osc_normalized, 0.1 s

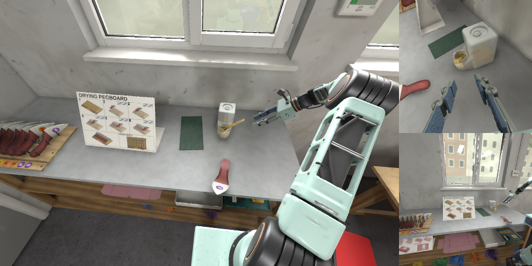R 634 -96 165, 15 66 -73, 97 -23 0, 46. Base. Head 6 49. Camera -2 143 762, 66 7 -75, 10 -99 0

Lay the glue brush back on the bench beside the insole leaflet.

[-0.008, 0.016, -0.028, 0.188, -0.045, 0.001, 0.34, 0.000, 0.000, 0.000, 0.000, 0.000]
